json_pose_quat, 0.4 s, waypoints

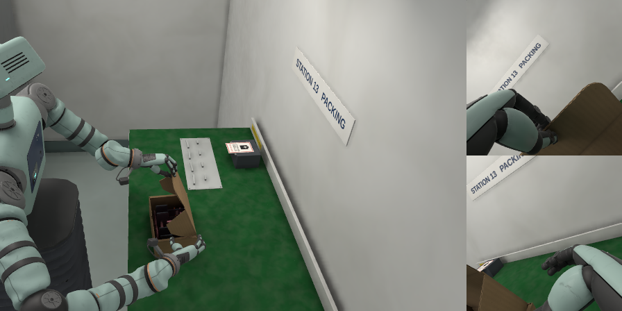R 514 -190 174, 5 94 -34, 100 -5 1, 69, tips 13 -2 104, 18 80 106, 4 80 105. L 483 -2 275, 60 4 -80, -80 -5 -60, 0, tips 12 -34 104, 17 -43 106, 4 -44 105. Base. Camera 399 -1019 1123, 21 78 -59, 98 -19 11
{"right": {"position": [0.514, -0.190, 0.174], "rotation": [0.393, -0.591, -0.566, -0.419], "gripper": 0.069, "thumb": [0.013, -0.002, 0.104], "index": [0.018, 0.080, 0.106], "middle": [0.004, 0.080, 0.105]}, "left": {"position": [0.483, -0.002, 0.275], "rotation": [0.231, -0.693, 0.648, -0.217], "gripper": 0.000, "thumb": [0.012, -0.034, 0.104], "index": [0.017, -0.043, 0.106], "middle": [0.004, -0.044, 0.105]}, "base": [0.000, 0.000, 0.000]}

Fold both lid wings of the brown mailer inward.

{"right": {"position": [0.515, -0.190, 0.174], "thumb": [0.013, -0.002, 0.105], "middle": [0.004, 0.081, 0.105]}, "left": {"position": [0.523, 0.000, 0.285], "rotation": [0.196, -0.704, 0.658, -0.180], "thumb": [0.016, -0.059, 0.092], "index": [0.016, -0.025, 0.096], "middle": [0.004, -0.036, 0.101]}}
